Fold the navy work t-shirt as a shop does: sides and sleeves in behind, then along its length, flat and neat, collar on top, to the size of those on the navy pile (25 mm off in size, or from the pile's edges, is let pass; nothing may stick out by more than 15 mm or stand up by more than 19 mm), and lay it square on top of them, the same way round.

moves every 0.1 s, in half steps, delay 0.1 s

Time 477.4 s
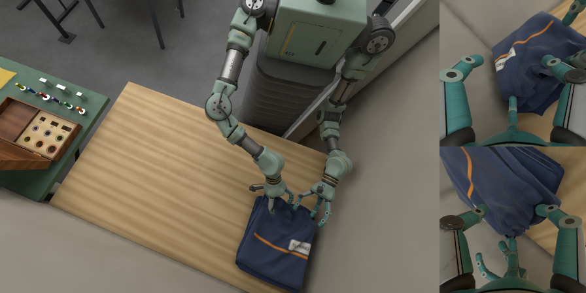C570 R580721260527579445552536577089t500447647i546526647m454527647e515655339 L612716247453537420414501551110t500563647i555469647m445469646e652711362

R499498504 L499500502
R499502504 L499504502
R499510504 L497514503
R499520502 L497524503
R499522502 L497528503
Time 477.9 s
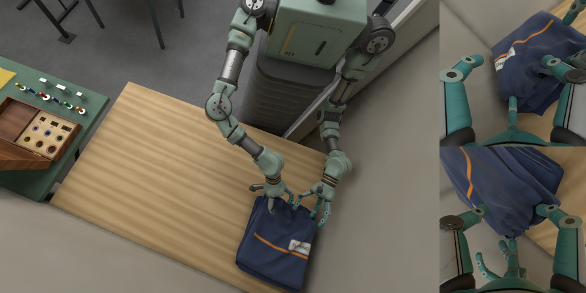C570 R580723260527579445552536577090t500447647i546526647m454526647e515656339 L612717247453537420414501551110t500563647i555469647m445469646e652711363

R499520502 L497524503
R501512503 L499516504
L499508504
hold
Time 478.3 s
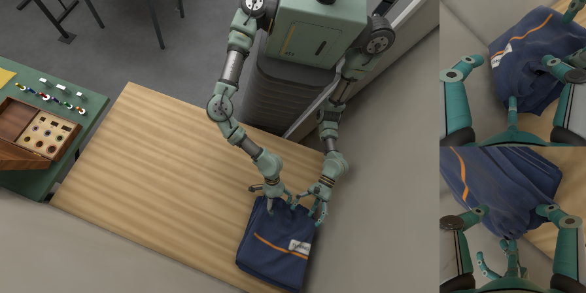C570 R580726260527579445552536577090t500447647i546526647m454526647e516658339 L612722247453537420414501551109t500563647i555469647m446468646e652712363

hold
Ri500501500
hold
Ri500501499
R499498504 L499498502
R499502504i501501499 L499502502m498500501
R499504504 L499506502
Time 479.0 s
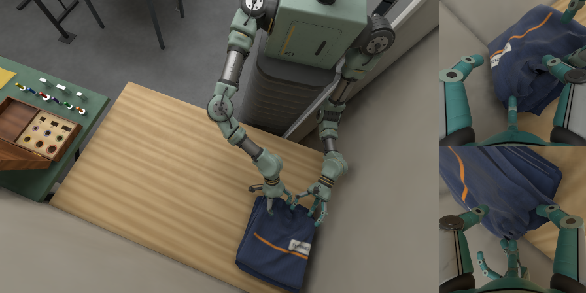C570 R580726260527579445552536577089t500447647i545526646m454526647e516658340 L612722247453537420414501551109t500563647i555469647m447469647e652712364

R499504502i501501500
Lm497500500
hold
Ri502502501 Lm495500499
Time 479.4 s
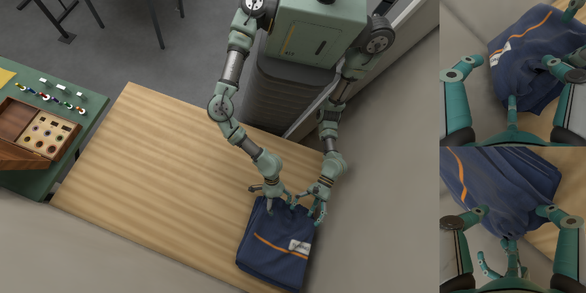C570 R580727260527579445552536578089t500447647i545526646m454526647e517659340 L612723248453537420414501551108t500563647i555469647m448469647e652712364

Lm494500499
hold
R501500504i503502501 L501500504m493499499
R499500508 L501500509
R500500513i503503501 L505498517m493499499e499504510
R500502519 L509498524m492499499e500506517
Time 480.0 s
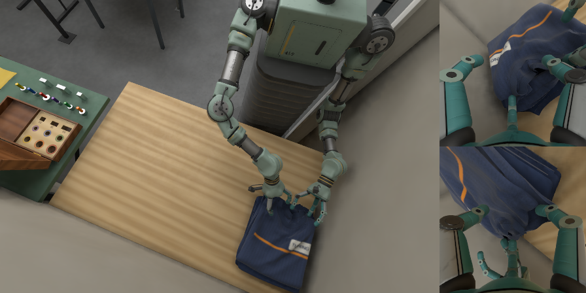C570 R580727260527579445552536577089t500447647i544525647m454526647e516658340 L612723248453537420414501551108t500563647i555469647m448469647e652712364

R501502522i504504500 L510498527m492499498
R499502521 L509498524m492500498
Ri506505500 L505498517
R499500510i506506500
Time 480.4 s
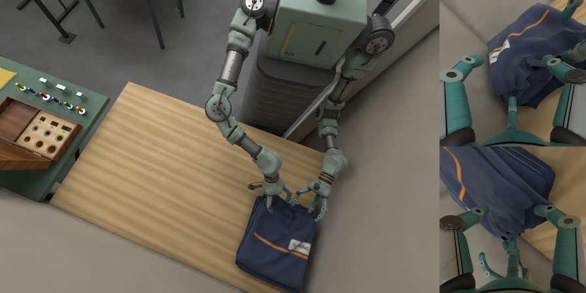C570 R580727263527579444552537577088t500447647i544524647m454526647e514659341 L614723252453537420414501551110t500563647i555469647m444468646e653713368

Lm494500499
Ri507507499
Ri507507499
Ri507507499 Lm495500500
hold
Ri507507500
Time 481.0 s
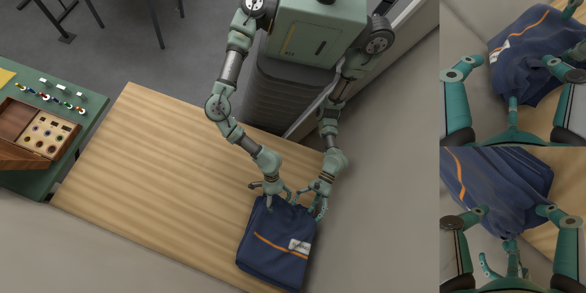C570 R580727263527579445552537577090t500447647i546527647m454526647e514659341 L614723252453537420414501551110t500563647i555469647m445469647e653713368

Lm496500500
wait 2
R499502508 L502498507
R500502511 L503500510
R500502519e496500501 L507500515
R498502523 L510500520m496499499
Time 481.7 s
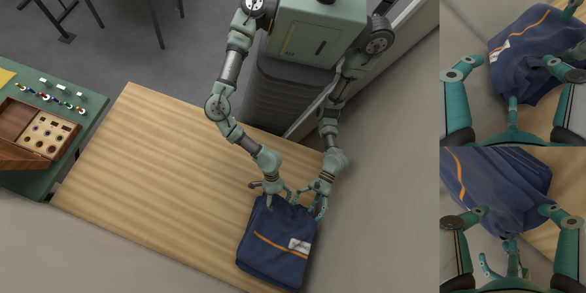C570 R580727264527579445552536577093t500447647i549530647m454526647e514659341 L614723253453537420414501551110t500563647i555469647m445469647e654713369

R499500521i502501500 L510500520
R501496515i500499500 L507498517
R500496511i498498500
Ri496497500 L502496505m502500501
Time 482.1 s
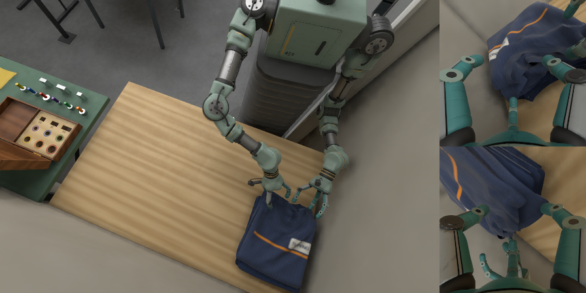C570 R580728267527579445552536577094t500447647i551531647m454526647e512659341 L615723256453537420414501551112t500563647i555469647m442468646e655714371

R499498504i496496500 Lm503501501
Ri497497500 Lm504501501
Ri498498500
hold
hold
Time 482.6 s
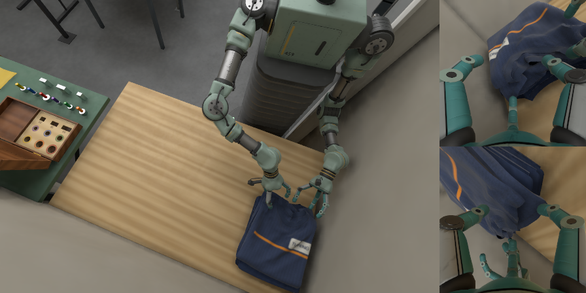C570 R581728267527579445552536577090t500447647i547527647m454526647e512659342 L616723256453537420414501551110t500563647i555469647m445469647e655714371

hold
R501496503
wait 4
R499492502 L499490502
R499484502 L499482502498500499500
R500474500 L497470501496500501500
R501466496 L497460497493500502500
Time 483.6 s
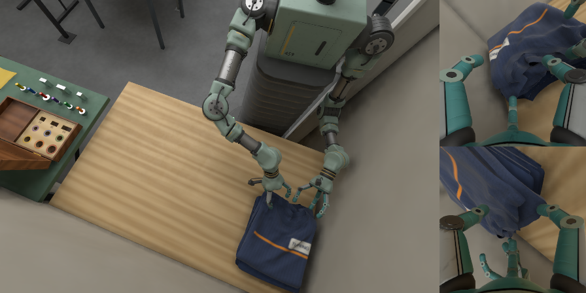C570 R581726267527579445552536577090t500447647i547527647m454526647e512658341 L616722255453537420414501551110t500563647i555469647m445469647e655714371

R501462485 L495458485
R500464475 L493460472495498502500
R499470460 L488468456496498501500e477484452
R498478451 L484478442496498501500e471480443
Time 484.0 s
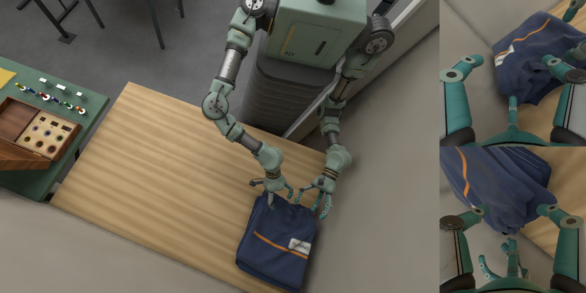C570 R581721264527579445552536577090t500447647i546527647m454526647e513654339 L615716252453533418414502551110t500563647i555469647m445469647e654713367

R499492449 L482492437
R497504453 L485504440
R499518468 L489520460
R500526483 L494528481
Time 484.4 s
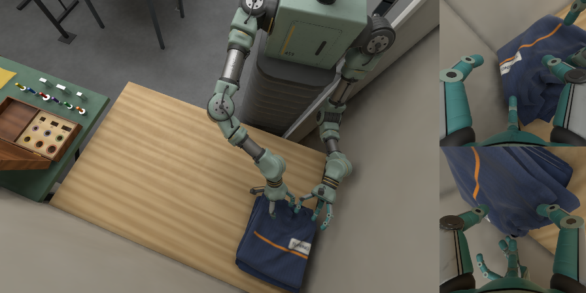C570 R580720255527579445552536578090t500447647i546527647m454526647e519654337 L612715242453532418413502550110t500563647i555469647m445469647e651710358

R499526497 L497530497
R499520504 L499524502
R499510504 L499514504
hold
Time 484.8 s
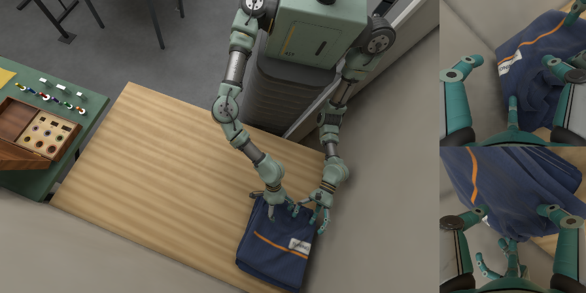C570 R580725253527579445552536577090t500447647i546527647m454526647e521657338 L612720240453532418413502550109t500563647i555469647m446469647e651709358

hold
hold
hold
R499504504 L499502502
R499508504 L499508502m499499499
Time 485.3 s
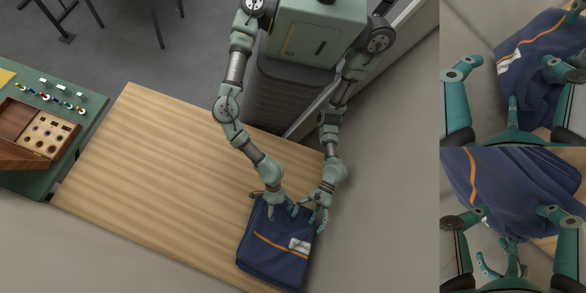C570 R580725253527579445552536577090t500447647i546526646m454526647e521657338 L612721240453532418413502550109t500563647i555469647m446469647e651709358

hold
L499504502
hold
Ri503501501 Lm496500500
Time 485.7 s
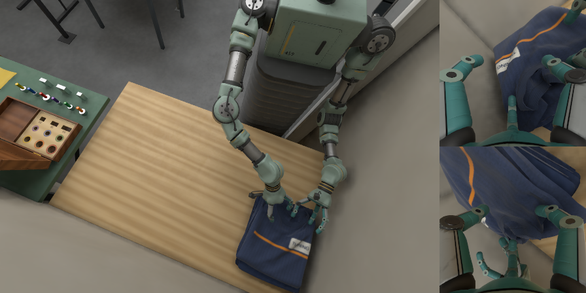C570 R580726253527579445552536578088t500447647i544525646m454526647e521658338 L612722240453532418413503550108t500563647i555469647m448468647e651709358

Ri503502501 Lm495500500
Ri504502501
Lm494500500
R501502504 L501498504m494500499
R499502508i504503501 L503500510m493500499
R499502516i505503501 L504500518
R499502521 L507500523
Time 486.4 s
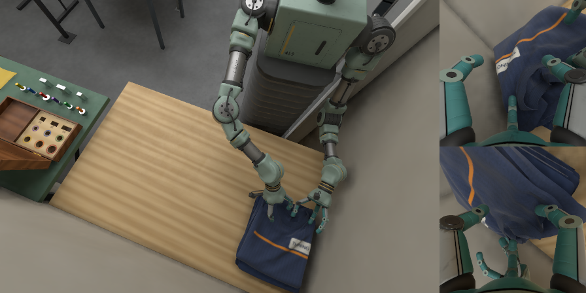C570 R580726254527579445552536577088t500447647i544524647m454526647e521658338 L612722241453532418413503550108t500563647i555469647m447469647e651710359

R500502525i506504500 L508500526m493499499
R498500525i506506500 L509500524m492499499
R497500520i507507500 L505500521
R497500514 L504498514m492499499e491502507
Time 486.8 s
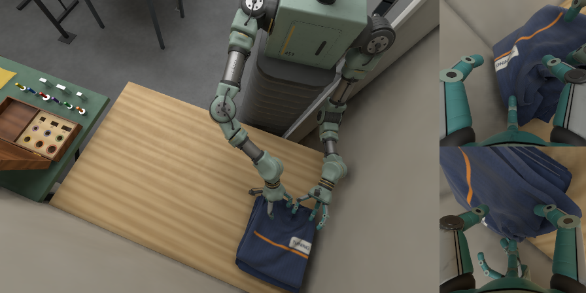C570 R580726257527579445552537577088t500447647i544524647m454526647e518658339 L613722244453532418414503550109t500563647i555469647m446468647e653711362

Ri508507499 Le490502503
Ri508508499
hold
R498500506i508508499 Lm493500499
Ri509508499
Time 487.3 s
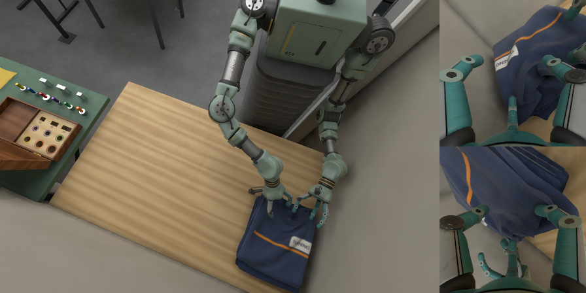C570 R580726258527579445552537577089t500447647i545526646m454526647e518658339 L613722245453532418414503550110t500563647i555469647m445468647e652712363

hold
hold
hold
hold
hold
Ri509507500
hold
hold
hold
hold
hold
Ri509506500
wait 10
Lm494500499
hold
R498502506 L500500506
R497502508e503498499 L499500508
R498502512 L502500513
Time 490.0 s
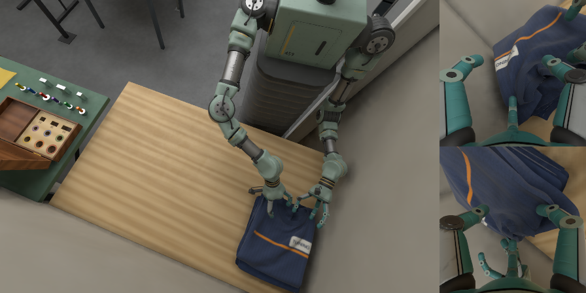C570 R580726258527579445552537577090t500447647i546526647m454526647e518658339 L614722245453532418413503550110t500563647i555469647m446469647e652712363

R499502516 L502500518
R499504521i508506499 L505500523
R498504525 L504500525
R498504525 L504500525
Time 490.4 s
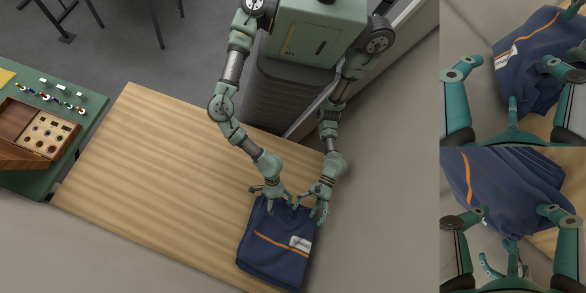C570 R580726260527579444552537577090t500447647i547526647m454526647e516658339 L614722248453532418414503550110t500563647i555469647m446469647e653712366

R498504523 L504500525
L504498520
R500502513 L503498516
R499502510i507507500
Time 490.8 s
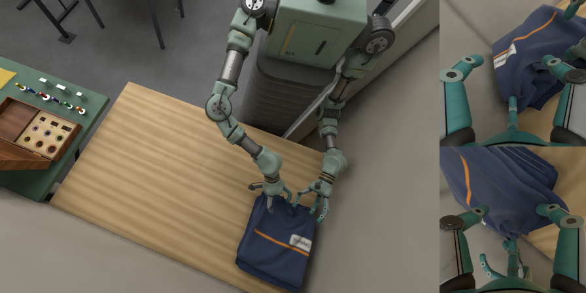C570 R580726262527579444552537577090t500447647i547526646m454526647e515658340 L615722251453532418414503550110t500563647i555469647m444468646e654713369

Lm495500499
hold
Ri506508500 Lm496500499
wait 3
Ri506508500 Lm496500500
hold
Lm497500500
hold
Ri506508500
R500500506t500501500i501503500m501499500 L499496502
R497496508t500505500i494498500m506497500 L499492502m497500500
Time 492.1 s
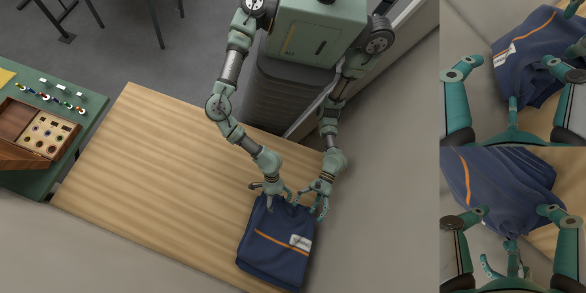C570 R580726262527579445551537577090t500447647i546526647m454526647e514658340 L615722251453532418413503550110t500563647i555469647m445468646e654713369

R495490509i496498500m504498500 L499484502
R493480508t500505500i496498500m504498500 L499472502
R494470504t500505500i496498500m504498500 L498462499m499500500
R499466496t500501500i498499500m502499500 L498460493m502500500
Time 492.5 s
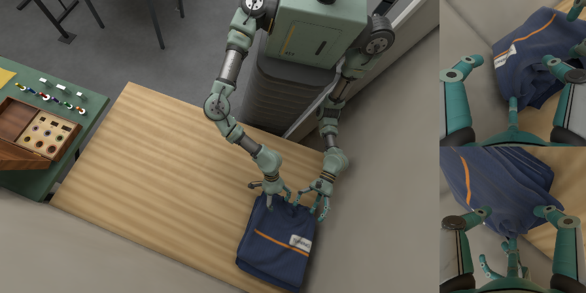C570 R579724263527579445552537577079t500453647i541524647m459524647e513657340 L615719251453532418413502550111t500563647i555469647m442468647e654713369

R505468485t500505499i493496499m507496499 L493464483
R511474470t500501500i499500500m501500500 L490470467m503500500
R514482458t500506499i494497499m506497499 L487478453
R514494454t500500501i501501500m499500500 L485490446e477480443
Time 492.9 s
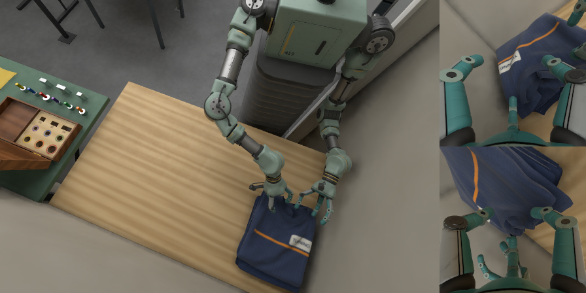C570 R581720259527579445552536577071t500456646i537522646m463522647e516654338 L614714246453532418413502550110t500563647i555469647m445468647e653711363

R513506458 L484504450
R508518471t500498500 L487516464
R505528485 L491526478
R503534497 L494534492
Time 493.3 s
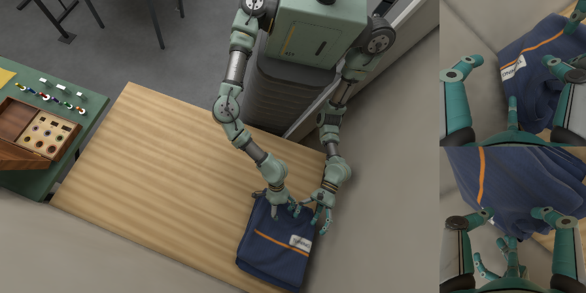C570 R583723252527579445552536578071t500456647i538522646m462521646e522656337 L611717239453532418413502550110t500563647i555469647m445468647e650709357

R501532503 L497534497
R499526504 L499528502
R499516504 L499518502
hold
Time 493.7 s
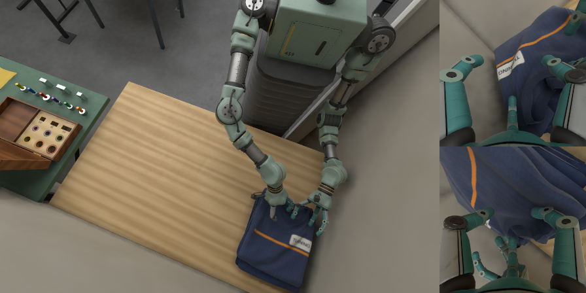C570 R583727252527579445552536577071t500456646i537522646m462521646e524659337 L611722238453532418413502550108t500563647i555469647m448469647e650709357

L499504502m497500500
Ri502501501
Lm494500500
hold
Lm493500500
Ri503502501 Lm492499499
Lm492499499
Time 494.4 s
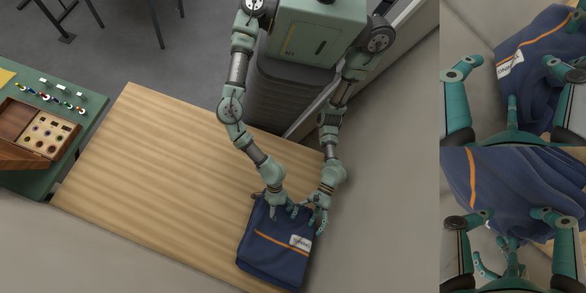C570 R583728252527579445552536577070t500456646i537521646m462521646e525659337 L611722238454532417413503550108t500563647i555469647m448469647e650709357

Ri504503502 Lm491499499
R499502504 L499502504m491499499
R495502507 L499502508m490499499
R492502510i504503501 L502502513
R489502513e487498502 L505502517m490498498
R486502516i506504501 L505504521m489498498
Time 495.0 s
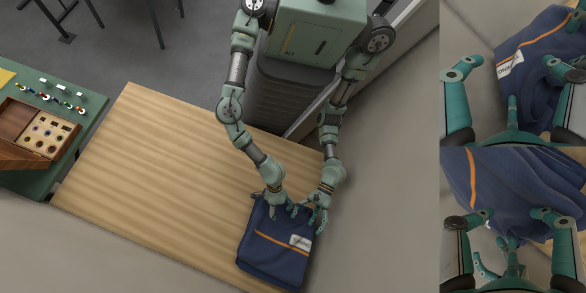C570 R582728253527579445552537577069t500456646i535520647m462521646e523659338 L612722239453532417413503550108t500563647i555469647m448469647e651709358

R485502520 L507504523
R483500524i508505500 L508502526
R483500524i509505500 L508502526m488499498
R485502524i510505500 L508502526m488499498
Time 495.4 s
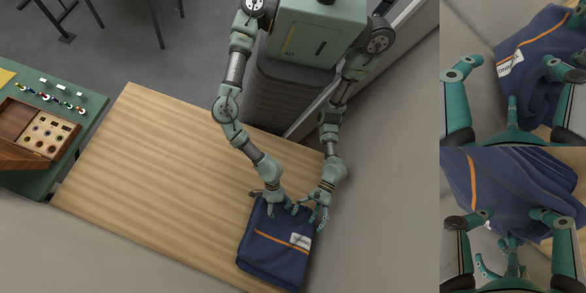C570 R580728256527578444552537577070t500456646i535521647m462521646e519658338 L613722242453531417414503550109t500563647i555469647m447468647e652711361

R484502522i510505500 L508504526m488499498
R486502523 L509504524
R486502523i510505501 L509502524
R488502521i510505501 L507502522
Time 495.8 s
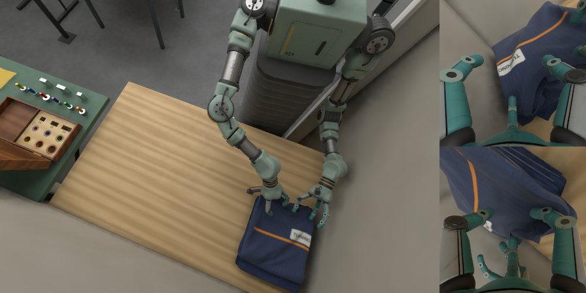C570 R578728259528578444552537577070t500456646i536521646m462521646e516659340 L614722246453531417414503550110t500563647i555469647m445468647e653712364

R489502519 L506502519m489500498
Ri511506501 L504502514
R492502512
hold
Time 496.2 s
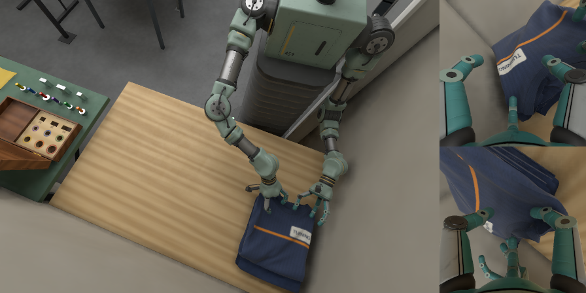C570 R578727260528578444552537577071t500456646i537521647m462521646e514659341 L615722247453531417414503550110t500563647i555469647m445469647e654712365

L502504507
hold
Ri511506500
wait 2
Ri512506500
Lm491498498
hold
Ri511507501
hold
L502502507e489498500
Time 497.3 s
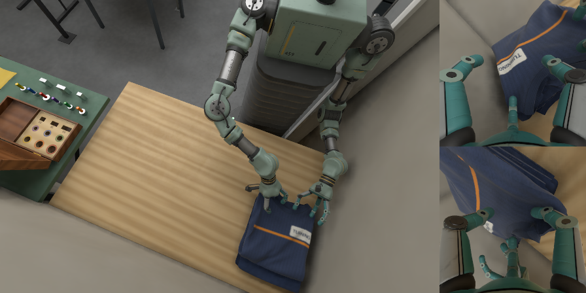C570 R577727260528578444552537577071t500456646i538522646m462521646e514659341 L615722248453531417414503550109t500563647i555469647m445469647e654712366

R497504508 L501502509e489500502
R499504510 L504502512e492500506
R497504514i511506501 L505502517e499502508
R499504516 L507502517m491498498e501504509
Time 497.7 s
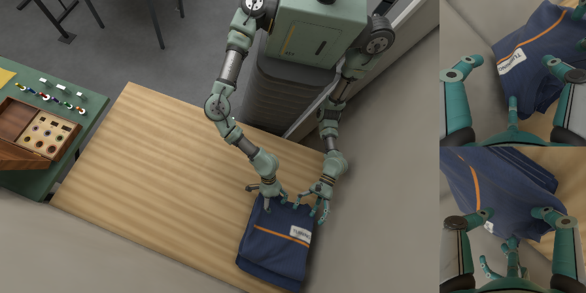C570 R577727261528578444552537577072t500456646i538522647m462521646e514659341 L615722249453531417414503550110t500563647i555469647m445469647e653713367

L505502517e501504509
R498504512 L504502512e501502504
Le499500502
hold
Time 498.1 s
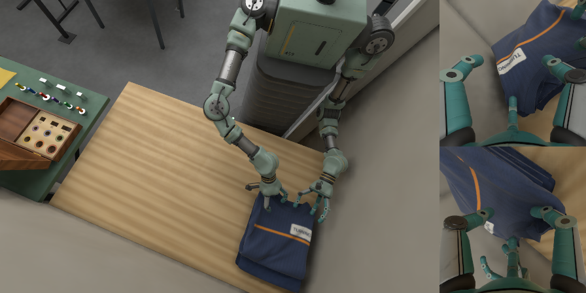C570 R577727262527578444552537577071t500456646i538521647m462521646e513659341 L616722250453531417414503550110t500563647i555469647m445469646e654713368

Ri510508500
hold
Ri510509500
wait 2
R497500508 L500494506
R497494508i510509500 L500484506i499500500m495499499
R497482508 L501472509501498503500m498499500
R497470509t500501500i505504500m501500500 L503464510502496505500t500498500m502501501
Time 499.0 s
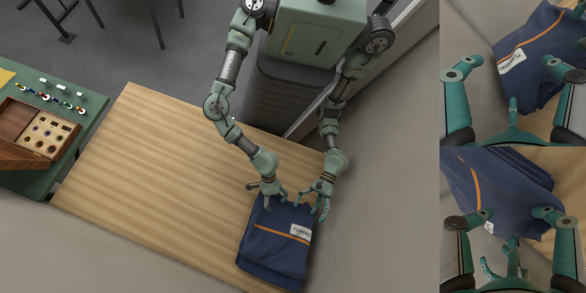C570 R577727262527579444552537577074t500456646i541524647m462521646e512658341 L616721251453532418413502550112t500563647i554469647m442468646e654713368

R496460511t500503500i496497500m504498500 L506468513502492511500t500496500i496502500m506502501
R491454514t500501500i500499500m501500500 L513480517502490518500t500496500m508504501
R486456523t500503500i492494500m502499500 L519492526502488524500m505502500
R479460531501500498500t500503500i498498500m504498500 L526496528503486527500t500496500i495503500m506503500
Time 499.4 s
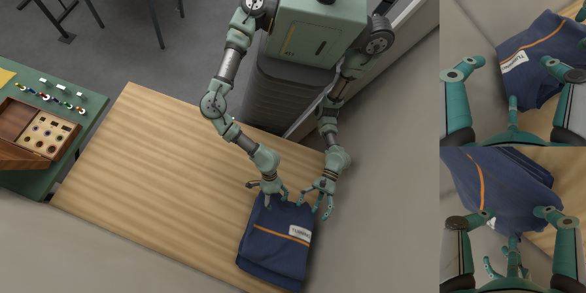C570 R576720264527579445552537577071t500458646i541524647m464521646e509654341 L618717253455529416411494546102t500559647i551471647m449471647e652714372

R471466541t500501500i499499500m501499500 L527498533503484527500t500492500i496502500
R465468545t500505500i496497500m504498500e449476518 L529498533503484529500t500492500i495503500m506503500
R463468546501498498500 L525504532505486527500t500492500i496502500m509505500
R465466545 L523508531505486527500t500494500i494503500m506503500
